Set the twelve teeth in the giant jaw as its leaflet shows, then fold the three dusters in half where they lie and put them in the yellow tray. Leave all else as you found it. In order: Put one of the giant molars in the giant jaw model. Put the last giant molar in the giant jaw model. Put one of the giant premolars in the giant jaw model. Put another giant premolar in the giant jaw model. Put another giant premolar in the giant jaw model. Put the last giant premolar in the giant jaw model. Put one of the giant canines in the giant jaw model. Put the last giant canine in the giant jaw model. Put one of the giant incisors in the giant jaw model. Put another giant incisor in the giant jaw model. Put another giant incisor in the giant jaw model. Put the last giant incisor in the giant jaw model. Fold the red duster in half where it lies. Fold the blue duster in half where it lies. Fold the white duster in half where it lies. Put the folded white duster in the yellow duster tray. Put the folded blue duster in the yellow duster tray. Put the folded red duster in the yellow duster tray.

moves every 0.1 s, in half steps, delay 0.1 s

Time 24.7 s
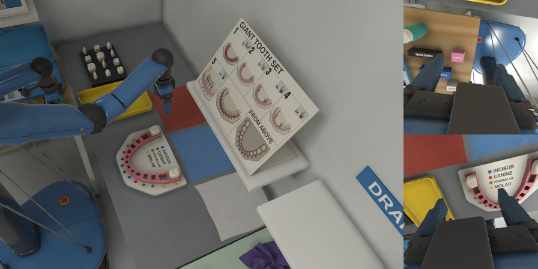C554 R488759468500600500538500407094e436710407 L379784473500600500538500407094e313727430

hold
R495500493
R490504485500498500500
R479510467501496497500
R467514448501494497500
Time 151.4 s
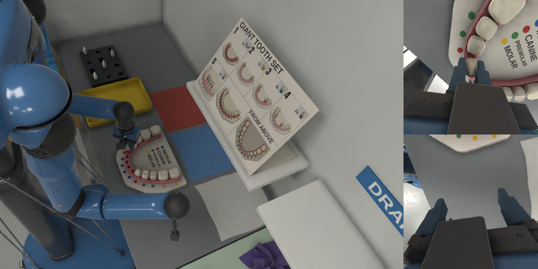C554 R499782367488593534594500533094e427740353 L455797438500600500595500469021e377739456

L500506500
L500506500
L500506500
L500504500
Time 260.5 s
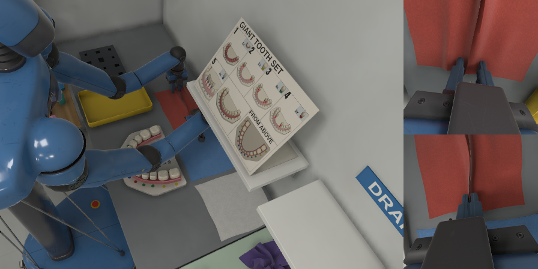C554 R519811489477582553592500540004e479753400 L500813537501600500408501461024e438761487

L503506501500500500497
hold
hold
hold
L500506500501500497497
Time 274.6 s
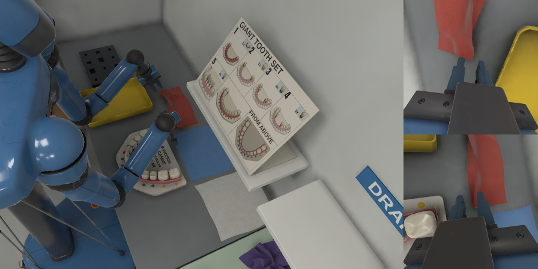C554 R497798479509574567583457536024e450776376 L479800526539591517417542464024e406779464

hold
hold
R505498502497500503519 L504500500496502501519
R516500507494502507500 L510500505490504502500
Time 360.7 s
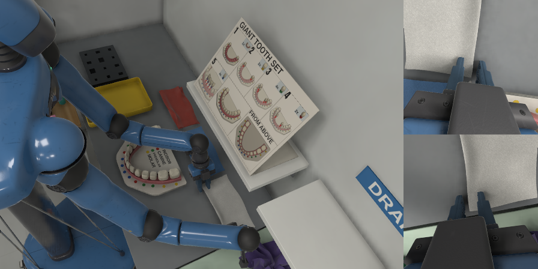C554 R556812357487592537591496541026e485765346 L535812403518593469409504459026e447762440

L500504500
R500504500499500503500
hold
hold
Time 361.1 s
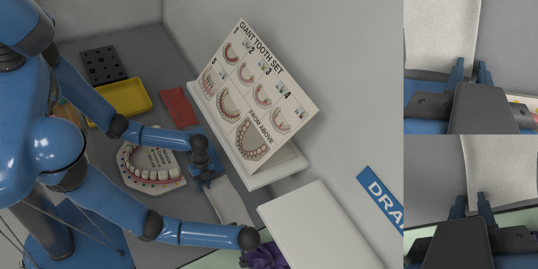C554 R556812357487592537591496541026e485765346 L535812403518593469409504459026e447762440

R501504502500500500500
R503504501 L503502501
R503504501
R505504502 L504502500
L505502502
R503504503
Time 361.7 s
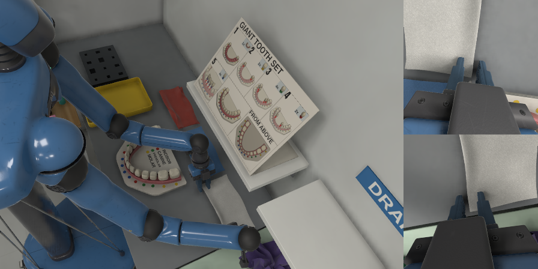C554 R557812357487592537591496541025e486765346 L535812403518593469409504459025e447762440

hold
hold
hold
R503504501 L505502502
R503504503
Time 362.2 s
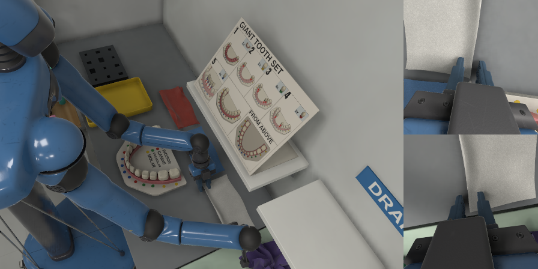C554 R557812357487592537591496541025e486764346 L535812404518593469409504459025e447762440

R505504502 L505502502
R505504502 L505502502
R503504503 L505502502
R503504503 L505502502
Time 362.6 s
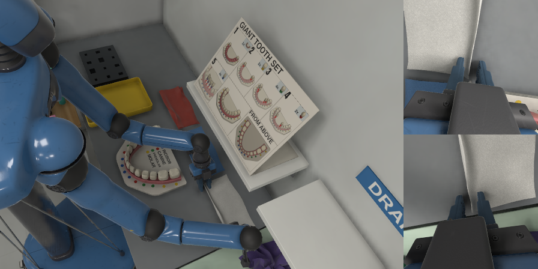C554 R558812357487592537591496541025e487764346 L536812404518593469409504459025e448762440

hold
hold
hold
R501504502500500500497 L503502501500500500497
hold
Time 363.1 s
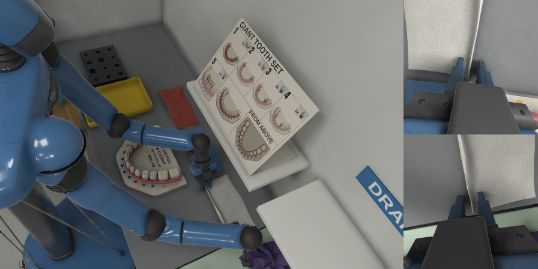C554 R558812357487592537591496541025e487764346 L536812404518593469409504459025e448761440

hold
R501504502501500502497
L500502500500500500497
R498504501500500500497
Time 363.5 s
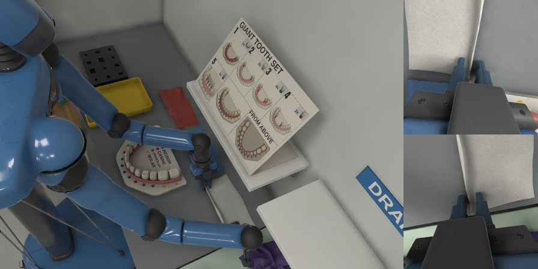C554 R558812358487592537591496541019e487764346 L537812404518593469409504459020e448761440

L500502500501500502497
R498504501501500502497
L499502498498500501497
R498504501500500500497
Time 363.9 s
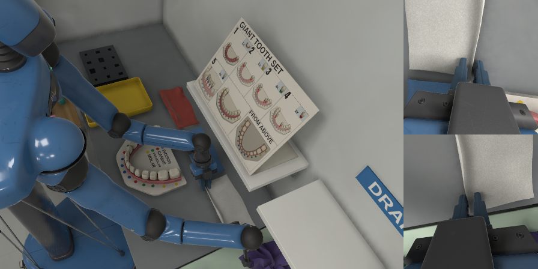C554 R558812358487592537591496541014e487764346 L537812404518593469409504459014e448761440

L500502500500500500497
hold
R498504501499500503500
hold
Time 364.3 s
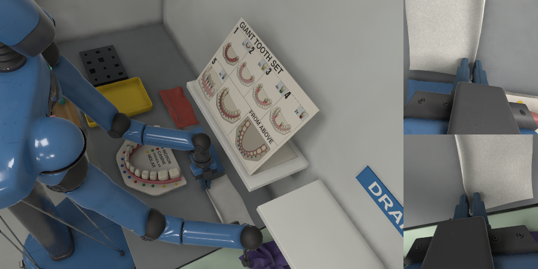C554 R558812358488592537591496541011e487764346 L537812404518593469409504459011e448761440

R501504502 L503502501
hold
R501504502500500500503 L503502501500500500503
R503504501500500500503 L505502502500500500503
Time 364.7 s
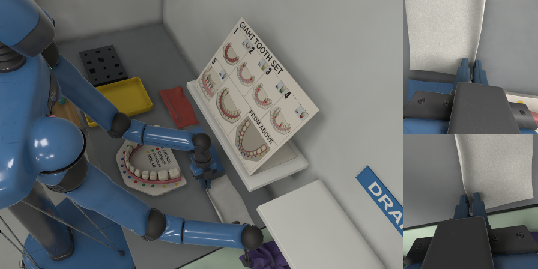C554 R559812358487592537591496541011e487763346 L537812404518593469409504459011e449761440

R503504503501500502503 L505502502500500500503
R505504502500500500503
R505504502500500500497 L505502502
R503504503
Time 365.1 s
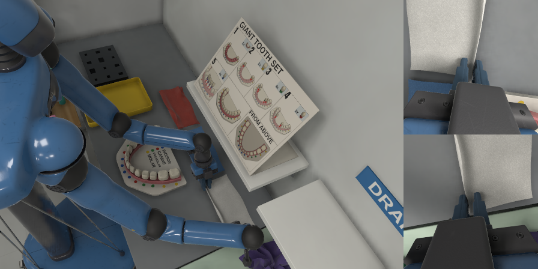C554 R559812358487592537591496541013e488763346 L537812405518593469409504459014e449761440

hold
L503502501
hold
hold
R501504502500500500503
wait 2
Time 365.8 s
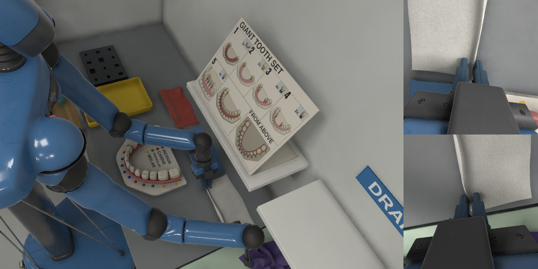C554 R559812358487592537591497541011e488763346 L538812405518593469409504459014e449760440

R501504502500500500497 L503502501500500500497
hold
hold
R501504502500500500497
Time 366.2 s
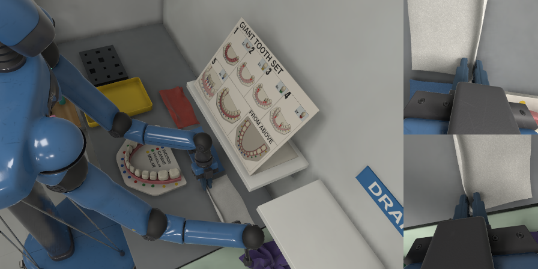C554 R560812358487592537591497541011e488763346 L538812405518593469409504459013e449760440

L500502500500500500497
R501504502500500500497
L500502500500500500497
R501504502
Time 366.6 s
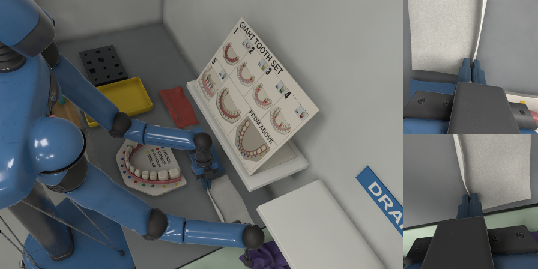C554 R560812358487592537591497541003e488763346 L538812405518593469409504459003e449760440

L503502501
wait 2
L500502500
R498504501
L499502498
R498502501
L497502499
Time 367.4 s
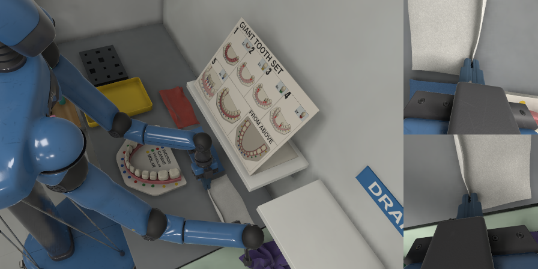C554 R559812358487592537591496541003e488763346 L538812405518593469409504459003e449760440

R498502501
R496502501 L497502497
hold
hold
L497502499
